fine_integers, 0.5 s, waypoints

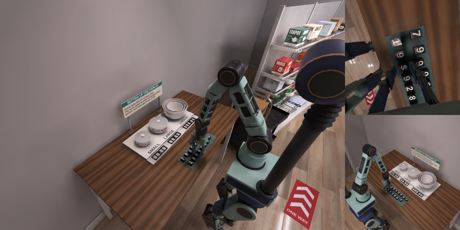R 331 12 44, 0 0 -100, 100 0 0, 43. Base. Camera 50 694 944, 46 -63 -62, -81 -59 1
33146,1232,4440,-22183,-22178,-10,4338,0,0,0

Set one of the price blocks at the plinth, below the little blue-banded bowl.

33167,1186,3800,-22181,-22179,-27,2440,-1,0,0
